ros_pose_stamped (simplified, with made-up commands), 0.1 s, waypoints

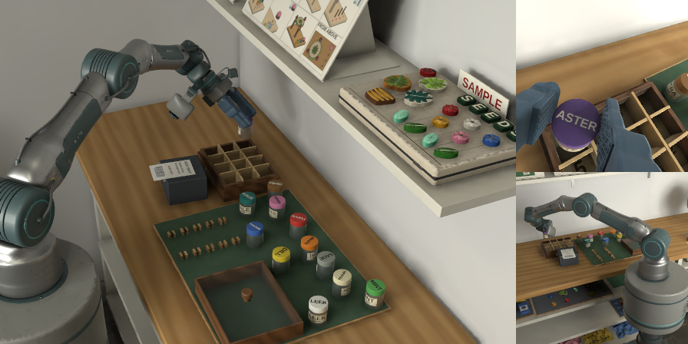R 805 -118 140, 12 -70 -70, -98 -18 1, 41. Base. Camera -811 -1006 1201, 74 39 -56, 47 -88 1
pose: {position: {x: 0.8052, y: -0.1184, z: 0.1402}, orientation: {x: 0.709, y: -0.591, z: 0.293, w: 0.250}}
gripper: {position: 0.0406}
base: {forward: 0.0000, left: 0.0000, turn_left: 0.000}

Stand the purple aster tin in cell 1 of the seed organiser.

pose: {position: {x: 0.8080, y: -0.1160, z: 0.1390}, orientation: {x: 0.709, y: -0.590, z: 0.295, w: 0.248}}
gripper: {position: 0.0360}
base: {forward: 0.0002, left: 0.0001, turn_left: 0.000}
